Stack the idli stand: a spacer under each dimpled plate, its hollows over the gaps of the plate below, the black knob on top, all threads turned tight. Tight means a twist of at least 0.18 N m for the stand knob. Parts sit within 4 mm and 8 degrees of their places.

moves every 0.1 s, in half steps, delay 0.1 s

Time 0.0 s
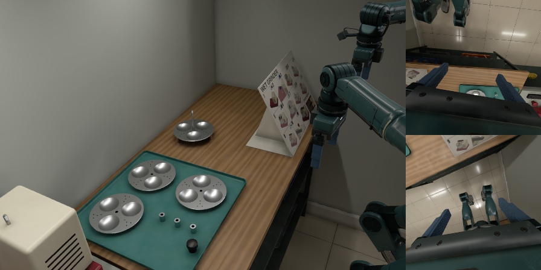C534 R618625497501600500560500580110e678582539 L572640428499600499440499420110e594594357

hold
B504500502
B516500508
B531500515
B544500520
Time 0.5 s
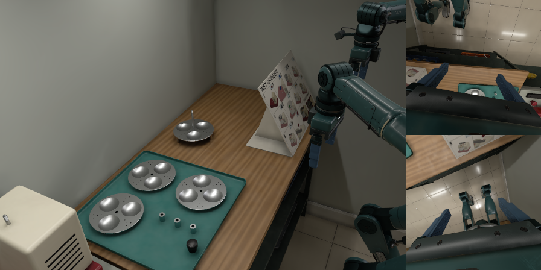C534 R614625498500600500559500581110e675582541 L569639428499600500441499419110e593594358

B553500524
B557500527
B556500527
B550500524
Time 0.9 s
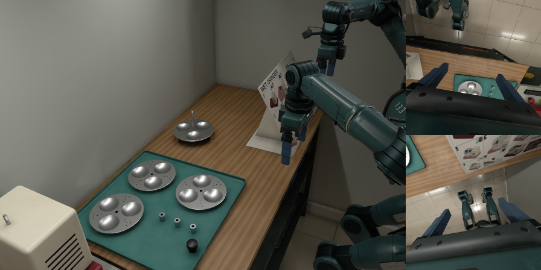C534 R590625507501600500553500585110e650582553 L551640433500600499448499415110e582594364

B541500519
B528500513
B512500507
hold
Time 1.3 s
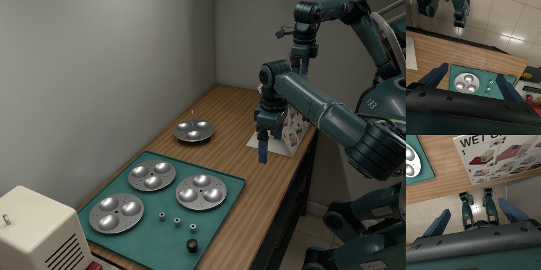C534 R574625512501600500548500588110e628582562 L538640436500600499452499412110e571594369

hold
hold
hold
hold
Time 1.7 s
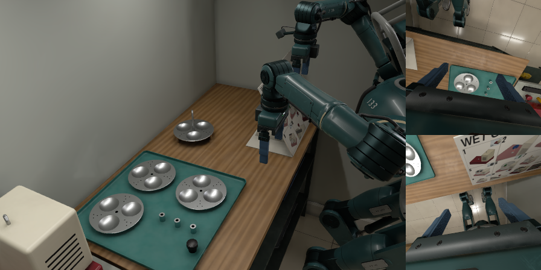C534 R574625511501600500548500588110e628582562 L539640436500600499452499412110e572594369

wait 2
L499500497500498500500
L494500494499492502500
L489502490501486503500
L486502487503480503500
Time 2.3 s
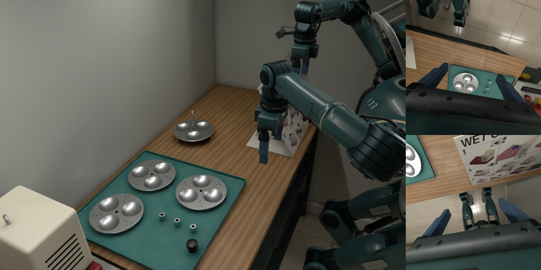C534 R574625511501600500548500588110e628582562 L538640435499600499456499410110e572595368

L483502482502472505500
L479504476502466507500
L474506470502462507500
L471506467504456506500
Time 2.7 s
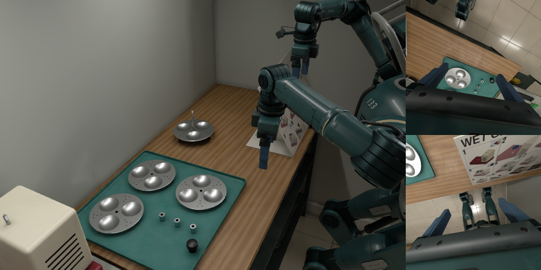C534 R574625511501600500548500588110e628582562 L534640431495600501474499403110e573597366

L470508464504450506500
L467512461504446508500
L466516459506442508500
L466518457508436507500e504540476
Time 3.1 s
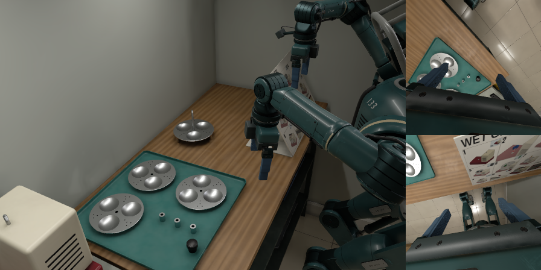C534 R574625511501600500548500588110e628582562 L527642423490599501511502401110e575601361

L465522454508432507500
L465526454508430507500
L464530456510430508500
L466534459510428508500e500548483
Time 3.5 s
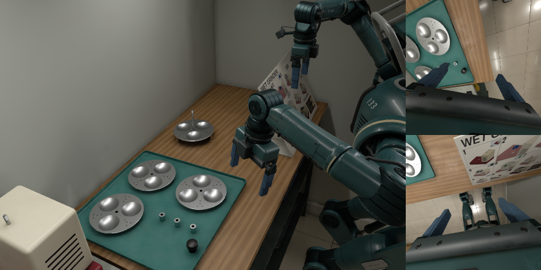C534 R574625511501600500548500588110e628582562 L520647413484599501558511419110e576610356

L464536462511426506500e494550487
L465538467513424506500e492548491
L465542471513424506500e492548493
L465544478513426506500e485548499
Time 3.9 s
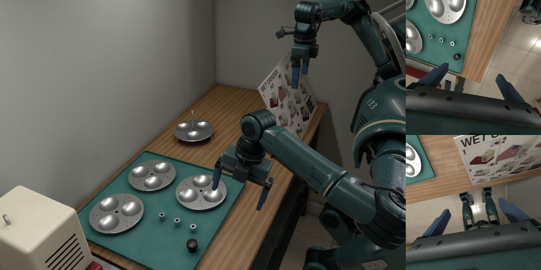C534 R574625511501600500548500588110e628582562 L512655405478598500591520464110e575621353

L467546486512426508500e482550502
L467544493512426508500e479550506
L465542498513428511500
L465542505513430511500e476544513
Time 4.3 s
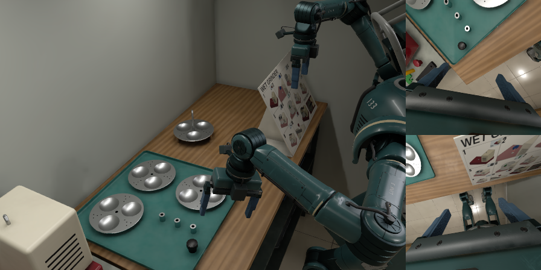C534 R574625511501600500548500588110e628582562 L504665401474596496594526521110e571632354

Re500496500 L466538514513434513500e470542519
L466534520512436515500e469536521
L464526524511440517500e468530525
L465524528513442517500e467528529
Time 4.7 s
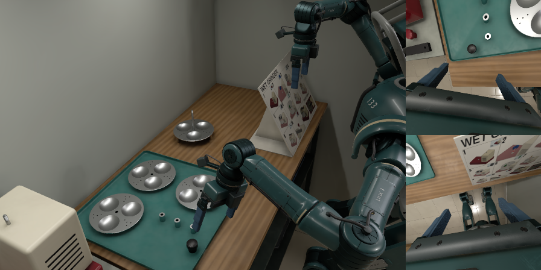C534 R574625511501600500548500588110e628582562 L495674404467594489564530570110e563643359

L466518533512446519500e469522528
L469514536512448521500e469516529
L468506538513452524500e471514530
L470502538513456524500e469514534
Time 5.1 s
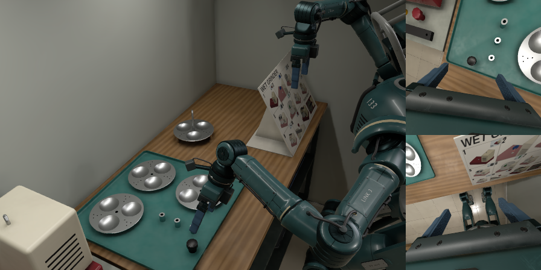C534 R574625511501600500548500588110e628582562 L489678410460590483530530590110e558646364

L472498539513460524500e473504529
L474494540513464524500e473500531
L475490536513466524500e474502531
L478490535513470524500e478498528
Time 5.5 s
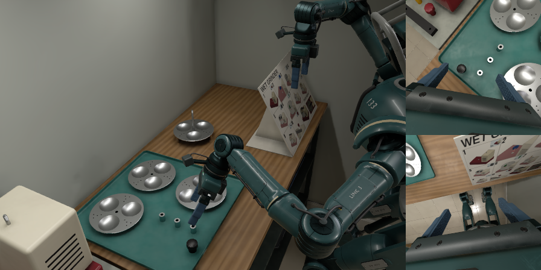C534 R574625511501600500548500588110e628582562 L482677419450584478496523597110e552648371

L480488533511474523500e481496525
L481486530510478520500e484500522
L485486526511482518500e484496522
L488486523509484516500e488496517
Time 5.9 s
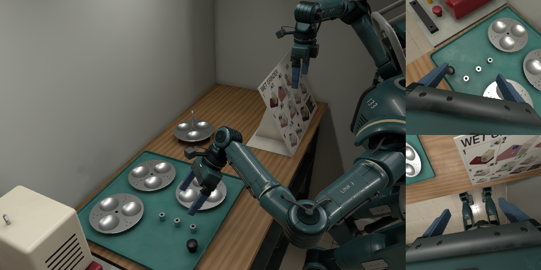C534 R574625511501600500548500588110e628582562 L478674426442577474473512596110e547648377

L489488520508488513500e491498514
L492492516507492511500e492494512
L494492511504494508500
L496494507502496505500
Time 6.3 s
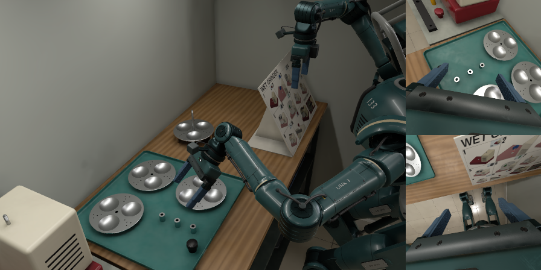C534 R574625511501600500548500588110e628582562 L475672431436572473463502593110e545647381

hold
hold
L500502500500500500460
L500512500500500500460
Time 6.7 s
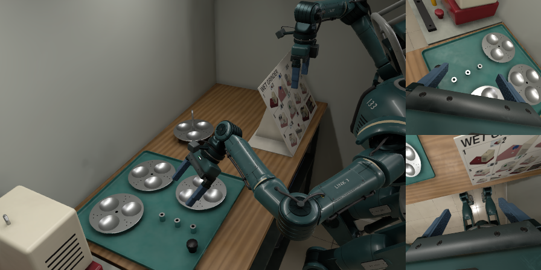C534 R574625511501600500548500588110e628583561 L475671432435571472461500592110e544647381

L502526501500500500460
L503546499500500500460
L503562499500500500460
L501564498500500500461
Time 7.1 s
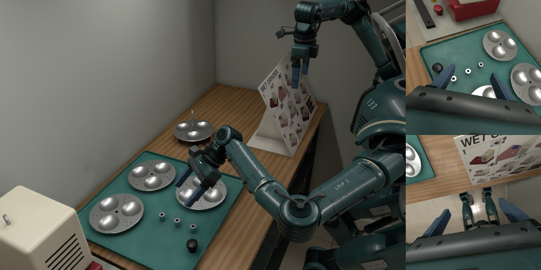C534 R574625511501600500548500588110e628583561 L475677432435571472461500592077e545648381

L500556500
L502538501
L502522501
L500508500
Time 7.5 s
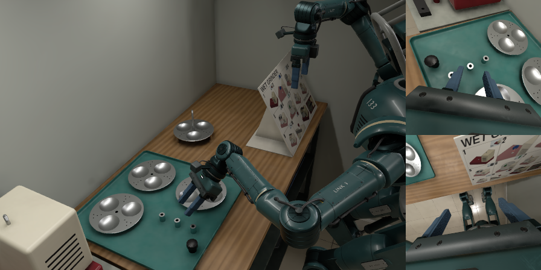C534 R574625511501600500548500588110e628583561 L475689431435571472461500592041e546652381

hold
L500500500
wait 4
L492512493
L484524484499498502500
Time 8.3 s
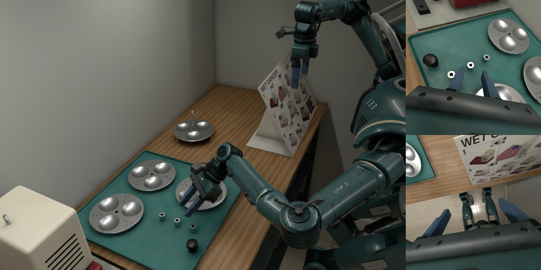C534 R574625511501600500548500588110e628583561 L475690431435571472461500592038e546652381

L479532480
L477534481
L480528485
L486518491
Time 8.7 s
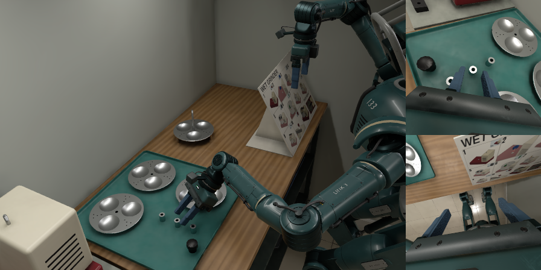C534 R574625511501600500548500588110e628583561 L471696428435570471460500592038e547654380

L492508497
hold
hold
L502500501500498500462
